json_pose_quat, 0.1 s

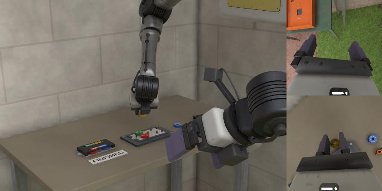R 180 -507 78, -17 -72 -68, -97 24 0, 28. L 395 281 263, 35 -68 -65, -92 -12 -37, 94. Base. Camera 728 868 566, -36 -89 -28, -92 38 -3
{"right": {"position": [0.180, -0.507, 0.078], "rotation": [0.316, 0.566, -0.720, 0.250], "gripper": 0.028}, "left": {"position": [0.395, 0.281, 0.263], "rotation": [0.121, 0.630, -0.653, 0.402], "gripper": 0.094}, "base": [0.000, 0.000, 0.000]}

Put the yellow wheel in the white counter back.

{"right": {"position": [0.177, -0.495, 0.077], "rotation": [0.335, 0.504, -0.764, 0.223], "gripper": 0.020}}
